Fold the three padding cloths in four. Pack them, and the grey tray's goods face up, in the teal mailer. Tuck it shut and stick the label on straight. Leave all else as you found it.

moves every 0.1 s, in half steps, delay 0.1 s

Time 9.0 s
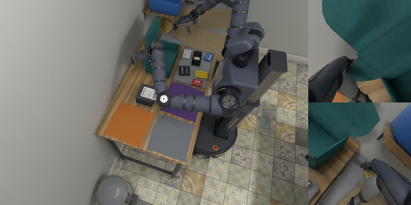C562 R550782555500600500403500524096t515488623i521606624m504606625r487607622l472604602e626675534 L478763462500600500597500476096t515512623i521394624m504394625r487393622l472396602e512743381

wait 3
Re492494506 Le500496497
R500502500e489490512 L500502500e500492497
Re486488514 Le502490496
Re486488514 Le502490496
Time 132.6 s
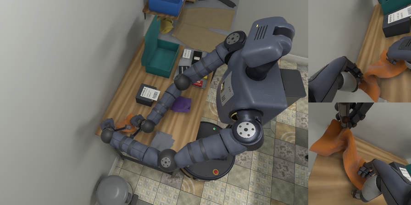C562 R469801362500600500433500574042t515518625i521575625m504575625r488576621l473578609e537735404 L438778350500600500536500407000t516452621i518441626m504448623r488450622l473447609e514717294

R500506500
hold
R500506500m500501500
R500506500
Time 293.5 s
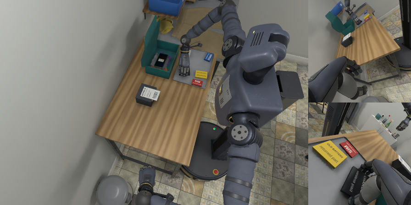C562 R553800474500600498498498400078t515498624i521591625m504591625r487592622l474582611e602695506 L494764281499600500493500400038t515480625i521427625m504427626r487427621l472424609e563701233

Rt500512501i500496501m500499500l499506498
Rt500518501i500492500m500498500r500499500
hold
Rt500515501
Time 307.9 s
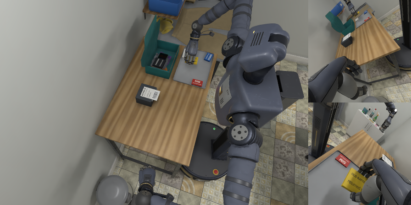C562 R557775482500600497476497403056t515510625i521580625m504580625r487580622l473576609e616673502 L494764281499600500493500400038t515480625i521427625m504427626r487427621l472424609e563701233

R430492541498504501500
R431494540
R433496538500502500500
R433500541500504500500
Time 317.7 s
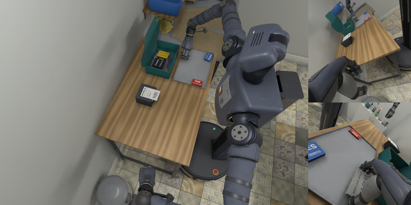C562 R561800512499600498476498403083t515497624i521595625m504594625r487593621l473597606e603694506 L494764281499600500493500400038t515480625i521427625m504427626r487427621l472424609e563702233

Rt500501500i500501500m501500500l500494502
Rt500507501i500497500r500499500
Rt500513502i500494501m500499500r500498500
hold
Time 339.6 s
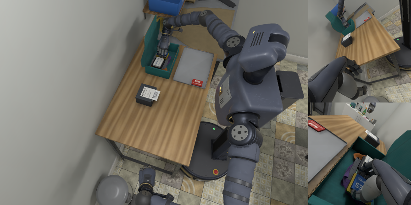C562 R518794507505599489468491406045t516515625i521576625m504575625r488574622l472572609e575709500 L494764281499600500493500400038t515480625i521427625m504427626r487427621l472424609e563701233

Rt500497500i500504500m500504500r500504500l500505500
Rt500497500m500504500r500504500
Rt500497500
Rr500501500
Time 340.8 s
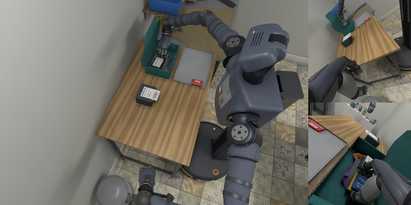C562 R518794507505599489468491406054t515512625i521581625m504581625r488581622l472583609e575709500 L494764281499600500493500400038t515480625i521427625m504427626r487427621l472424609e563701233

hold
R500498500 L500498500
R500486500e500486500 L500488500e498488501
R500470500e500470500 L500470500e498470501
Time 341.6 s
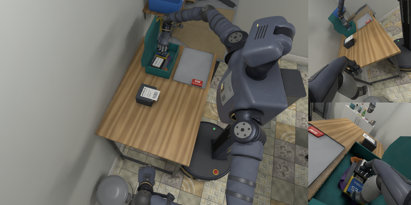C562 R518783507505599489468491406054t515512625i521581625m504581625r488581622l472583609e576698501 L495753281499600500493500400038t515480625i521427625m504427626r487427621l472424609e563692233

R497486500e495482497 L500486500e498480501
hold
hold
hold
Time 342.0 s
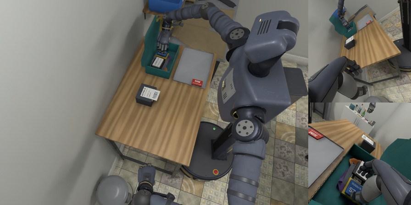C562 R518782507505599489468491406054t515512625i521581625m504581625r488581622l472583609e575696500 L494752281499600500493500400038t515480625i521427625m504427626r487427621l472424609e563689233

hold
R505482496503504500500t500496500i500504500m500504500r500504500l501505500
R509466489503508500500t500488500i500513500m500513500r500513500l500512498
R516458481506514500500t500485500i500515500m500515500r500515500l500513496
R521458472506520500500
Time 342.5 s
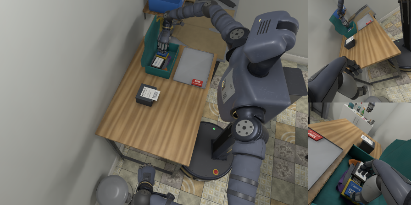C562 R519777505504600491462493408076t515502625i521592626m504592625r488593622l472594607e583691503 L494752281499600500493500400038t515480625i521427625m504427626r487427621l472424609e563689233

R531468463506528500500
R539482456503534500500
R547490450501536502500
R550492447501536502500
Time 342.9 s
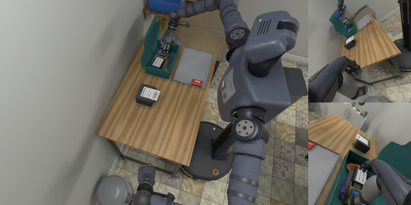C562 R527772496502600494442496419085t515496625i521596625m504597625r488597622l472598606e601681506 L494752281499600500493500400038t515480625i521427625m504427626r487427621l472424609e563689233

R553494445501536502500
R554496443501538502500
R553498445501538502500
R550500447501536502500
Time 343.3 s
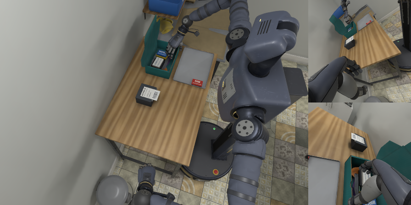C562 R538771484500600495421497438085t515496625i521596625m504597625r488597622l472598606e615673504 L495752281499600500493500400038t515480625i521427625m504427626r487427621l472424609e563689233

R548504449503536500500
R545506451502536499500
R538506458500530500500
R528506465501524502500
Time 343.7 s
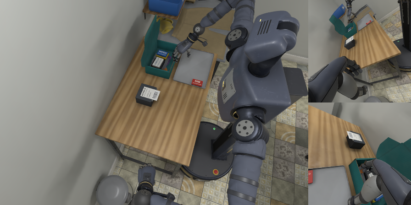C562 R548772474499600497408498460085t515496625i521596625m504597625r488597622l472598606e618664502 L495752281499600500493500400038t515480625i521427625m504427626r487427621l472424609e563689233

R525506468501520502500
R531512466500524500500
R539516459500530500500
R548522454502534499500
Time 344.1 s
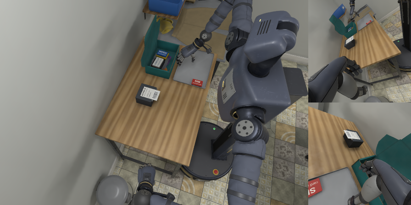C562 R553774467498600498403497474085t515496625i521596625m504597625r488597622l472598606e609659503 L494752281499600500493500400038t515480625i521427625m504427626r487427621l472424609e563689233

R549524453502536499500
R548528454502538499500
R545530457503538500500
R544538460504536499500
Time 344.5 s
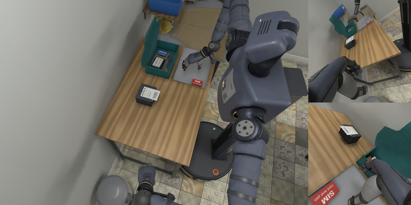C562 R564780456498600499400498505085t515496625i521596625m504597625r488597622l472598606e607672505 L495752281499600500493500400038t515480625i521427625m504427626r487427621l472424609e563689233

R547552460502532499500
R541564465502528499500
R529568475500524500500
R517564486500516500500
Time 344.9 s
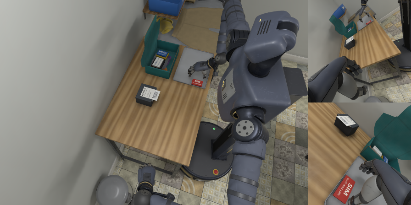C562 R573792448498600500404498527085t515496625i521596625m504597625r488597622l472598606e606694504 L495752281499600500493500400038t515480625i521427625m504427626r487427621l472424609e563689233

R506550495500508500500
R502532499
hold
hold
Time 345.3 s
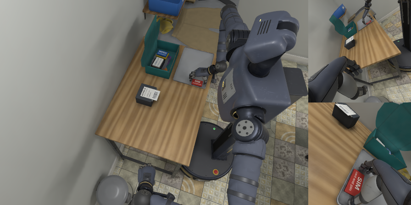C562 R574800448498600500405498530085t515496625i521596625m504597625r488597622l472598606e606702502 L494752281499600500493500400038t515480625i521427625m504427626r487427621l472424609e563689233

hold
R498500501
hold
R498502501502500499500
R497504503
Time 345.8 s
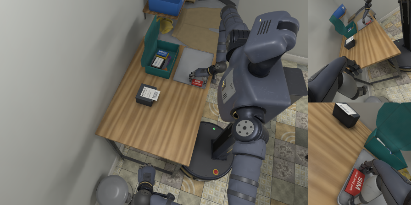C562 R574800448499600501405498530085t515496625i521596625m504597625r488597622l472598606e606702502 L494752281499600500493500400038t515480625i521427625m504427626r487427621l472424609e563689233

hold
hold
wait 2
R500502500
hold
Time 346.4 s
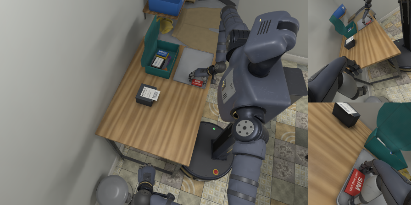C562 R573801448499600501405499530085t515496625i521596625m504597625r488597622l472598606e606702502 L494752281499600500493500400038t515480625i521427625m504427626r487427621l472424609e563689233

R500504500
hold
Rt500501500
Rm500501500
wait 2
Rt500505500i500495500m500495500r500496500l500498501
hold
Ri500495500r500496500
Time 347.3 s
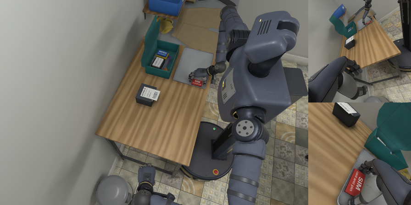C562 R573801448499600501405499530083t515497624i521594625m504596625r488595622l472597606e606702502 L495752280499600500493500400038t515480625i521427625m504427626r487427621l472424609e563689233

Rt500506500i500495500m500495500r500496500l501497501
Rt500507500i500495500m500494500r500496500l501496501
Ri500495500r500495500
Rt500507500i500495500m500495500r500495500l500493502
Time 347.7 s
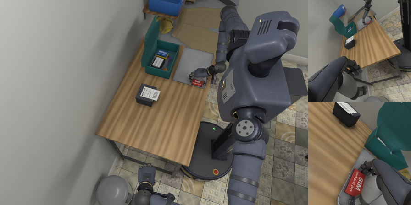C562 R573801448499600501405499530075t515500624i521588625m504591625r488590622l473592608e606702502 L495752280499600500493500400038t515480625i521427625m504427626r487427621l472424609e563689233

Rt500503500i500499500m500495500r500495500l500490501
Rm500495500r500495500
Rt500505500i500498500m500500501l500498500
Rt500509501i499496500m500499500
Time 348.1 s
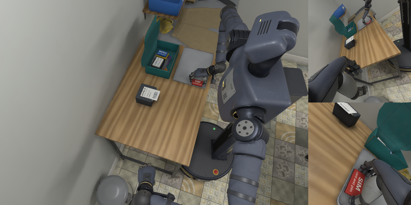C562 R573801448499600501405499530072t515501624i521588625m504588625r488583622l473584609e606702502 L495752280499600500493500400038t515480625i521427625m504427626r487427621l472424609e563689233

Rt500514501i499493500m500498500
Rm500497500
hold
R498504501500500500500
hold
hold
R501504502
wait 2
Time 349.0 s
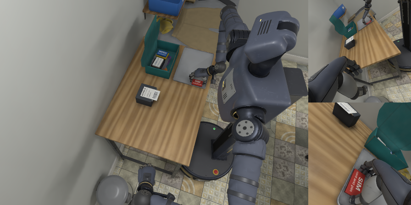C562 R573801448499600501405499530071t515502624i521587625m504588625r487583622l473584609e606702502 L495752280499600500493500400038t515480625i521427625m504427626r487427621l472424609e563689233

R500498500
R500496500
R498490501
R501484502
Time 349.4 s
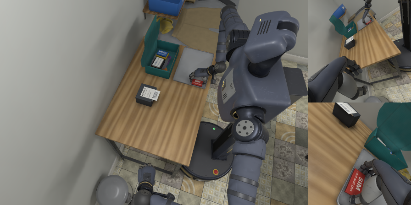C562 R573799448499600501405499530071t515503624i521588625m504589625r487583622l473584609e606701502 L494752281499600500493500400038t515480625i521427625m504427626r487427621l472424609e563689233

R500478500
R500474500
R496470501
R496470501
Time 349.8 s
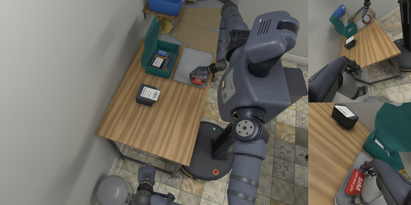C562 R573793448499600501405499530071t515503624i521588625m504589625r487583622l473584609e606697503 L495752281499600500493500400038t515480625i521427625m504427626r487427621l472424609e563689233

R496480501
hold
hold
hold
R497490503500496500500
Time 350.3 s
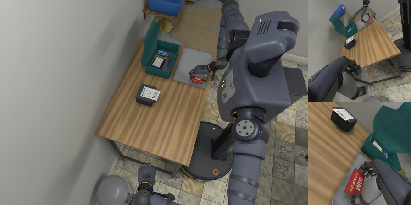C562 R572792448499600501405499530071t515503624i521588625m504589625r487583622l473584609e606695504 L494752281499600500493500400038t515480625i521427625m504427626r487427621l472424609e563689233

R490476506500492500500
R479462510498486501500
R473454515498482501500
R466454518498478501500
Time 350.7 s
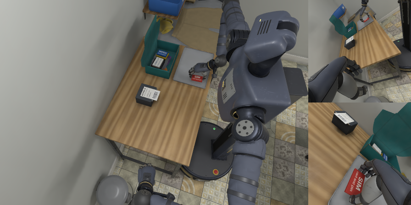C562 R569786450499600500403499522071t515503624i521588625m504589625r487583622l473584609e606684505 L494752281499600500493500400038t515480625i521427625m504427626r487427621l472424609e563689233

R463460521500474500500
R464468523500472500500
R465474524498472501500
R464478525498470501500
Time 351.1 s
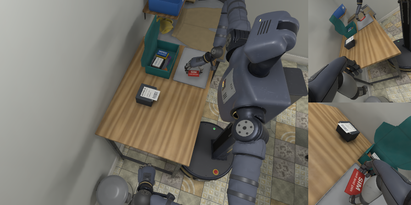C562 R561777455498600500400498501071t515503624i521588625m504589625r487583622l473584609e607670505 L494752281499600500493500400038t515480625i521427625m504427626r487427621l472424609e563689233

R464480525498470501500
R462482527500472503500
R465484527501472502500i501492500
R464484528500470500500
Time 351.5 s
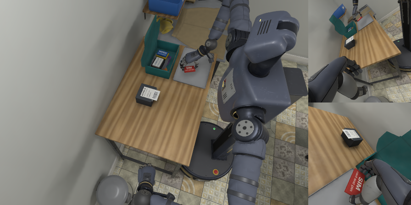C562 R554774460498600499402497482071t515503624i521588625m504589625r487583622l473584609e607661504 L494752281499600500493500400038t515480625i521427625m504427626r487427621l472424609e563689233

R462486527498470501500
R461488525498472501500
R461492525498472501500
R460494526501472502500
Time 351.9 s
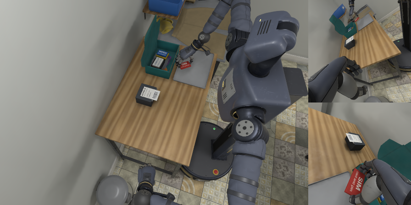C562 R546771466498600498408497460071t515503624i522588625m504589625r488583622l473584609e608660503 L494752281499600500493500400038t515480625i521427625m504427626r487427621l472424609e563689233

R457496526501472502500
R454498526498472501500
R451500526498470501500
R450502524498470501500
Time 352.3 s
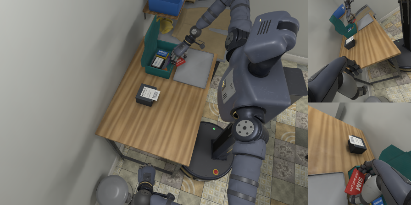C562 R535770472497600497421496439071t515503624i522588625m504589625r488583622l473584609e608667505 L495752281499600500493500400038t515480625i521427625m504427626r487427621l472424609e563689233

R445502525498472501500
R443504525498472501500
R443506525498472501500
R443508525498470501500
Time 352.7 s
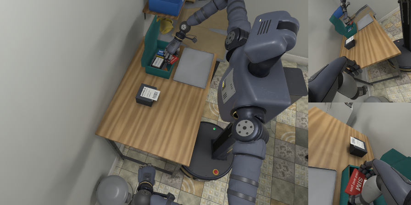C562 R525771477497600496433495426071t515503624i522588625m504589625r488583622l473584609e603680506 L494752281499600500493500400038t515480625i521427625m504427626r487427621l472424609e563689233

R443508525498470501500
R444510524498472501500
R446514522501474502500
R445530525501480502500t502511500i499493500
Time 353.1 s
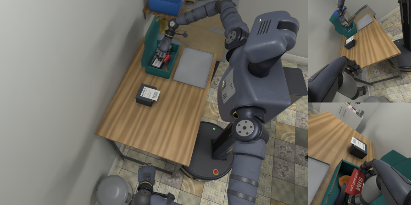C562 R511774483497600494453493412071t515503624i522588625m504589625r488583622l473584609e592696504 L494752281499600500493500400038t515480625i521427625m504427626r487427621l472424609e563689233

R448546523500488500500 L500500500
R465554514500494500500
R484552506
R497544503503498500500
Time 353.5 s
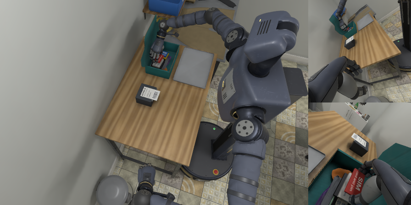C562 R503784487497600493459493409071t516503624i521588625m504589625r488582622l473584609e582707499 L494752281499600500493500400038t515480625i521427625m504427626r487427621l472424609e563689233

R503532500
R503516500
Rt499511500
hold
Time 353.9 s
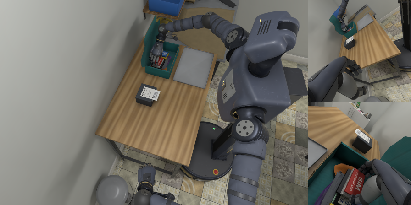C562 R503789487497600494459494409071t516502624i521588625m504589625r488582622l473584609e580710497 L494752281499600500493500400038t515480625i521427625m504427626r487427621l472424609e563689233

hold
R500502500
R501506502
hold
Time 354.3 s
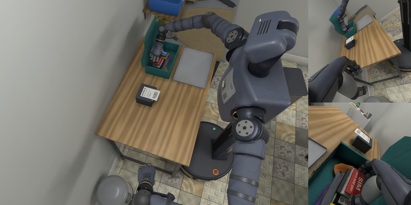C562 R503789487497600494459494409071t515502624i521588625m504589625r488582622l473584609e580710497 L494752281499600500493500400038t515480625i521427625m504427626r487427621l472424609e563689233

R500504500
hold
hold
hold
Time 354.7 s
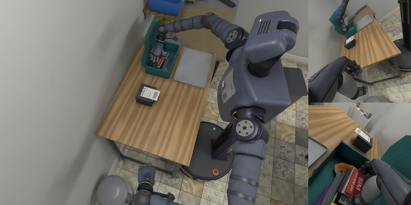C562 R504790487497600494459494409071t515502624i521588625m504589625r488582622l473584609e580710497 L494752281499600500493500400038t515480625i521427625m504427626r487427621l472424609e563689233

Rt500506500i500496500m500498500
Rt501500500i500500501m500499500
Rt500499500i500502500m500502500r500502500l500502500
Rt500497500i500503500m500503500r500503500l500503500
Rt500496500i500504499m500504500r500505500l500504500
